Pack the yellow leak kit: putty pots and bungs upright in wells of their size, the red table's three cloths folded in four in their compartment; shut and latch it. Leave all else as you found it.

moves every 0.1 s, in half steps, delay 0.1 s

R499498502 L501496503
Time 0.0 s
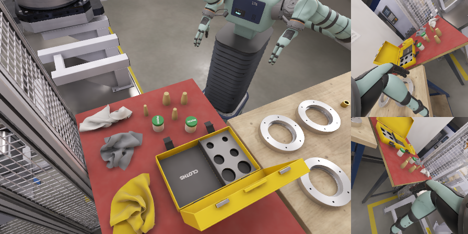C554 R541661501500600500442500419081t513490603i518589604m503590605e502603573 L614639442500600500558500581081t513510603i518411604m503411605e697623467

B502498502
B506494506
L495498503 B512488512
B519482518
R491500501 B526476524
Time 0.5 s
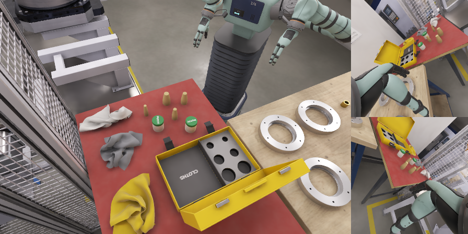C554 R537661497500600500445500417081t513490603i518589604m503590605e495603568 L612639441500600500555500583081t513510603i518411604m503411605e693623467

B531471529
B536467534
B540463539
B544460542
B548457545
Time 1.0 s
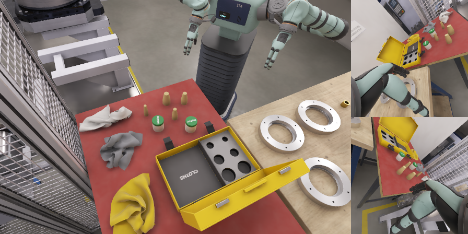C554 R522661479500600500457500410081t513490603i518589604m503590605e472603544 L604639434500600500543500590081t513510603i518411604m503411605e681623471

B550455547
L497498501 B551454548
B551454548
B551454548
B550455547
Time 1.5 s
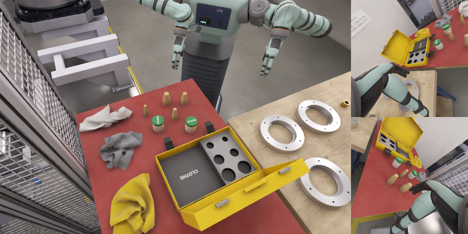C554 R506661452500600500474500403081t513490603i518589604m503590605e445603507 L595639422500600500526500596081t513510603i518411604m503411605e665623474

B548457545
B545460543
B541463539
B536467534
B532471530
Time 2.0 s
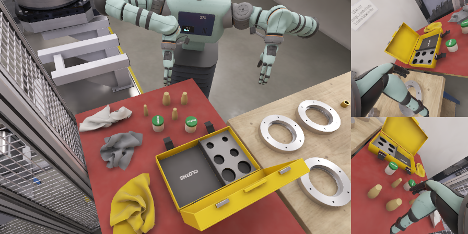C554 R496661427500600500489500401081t513490603i518589604m503590605e428603472 L589639411500600500511500599081t513510603i518411604m503411605e650623473

B526476525
B520481519
B513487513
B507493507
hold
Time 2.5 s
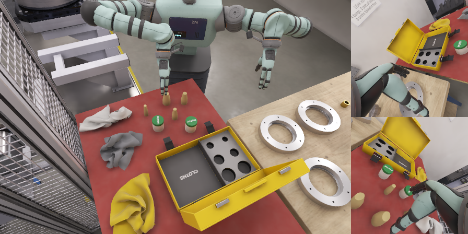C554 R494661416500600500496500400081t513490603i518589604m503590605e423603456 L587639406500600500504500600081t513510603i518411604m503411605e644623473

hold
hold
hold
hold
hold
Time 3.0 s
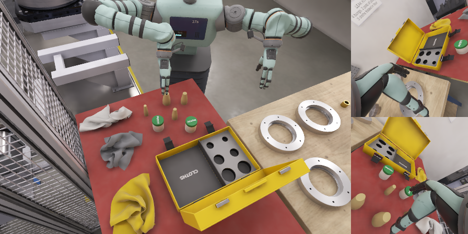C554 R494661416500600500496500400081t513490603i518589604m503590605e423603456 L588639407500600500504500600081t513510603i518411604m503411605e644623472

hold
hold
hold
R499496502
R497496501e498506499 L497494501e498508493
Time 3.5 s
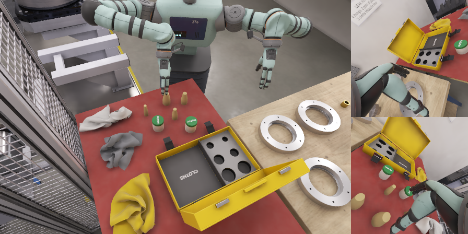C554 R494661417500600500496500400081t513490603i518589604m503590605e423603456 L588639407500600500504500600081t513510603i518411604m503411605e644623472

Re498512499 Le497512491
R499496502e499516497 Le497516489
R499494502e497518497 Le497518489
Re497518497 L501492504e495518488
Re497520497 Le496520486
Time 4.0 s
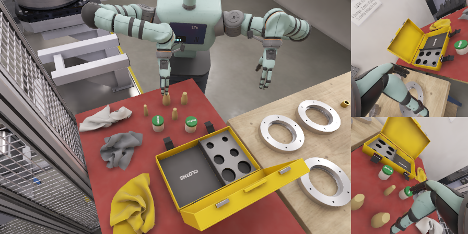C554 R494661416500600500496500400081t513490603i518589604m503590605e422607456 L588639407500600500505500600081t513510603i518411604m503411605e643627470

R499494504e499520497 Le494522486
Re499524497 Le493524481
Re497530495 Le492528479
Re498530493 Le490528478
R499496504e500526494 L497496503e492526479
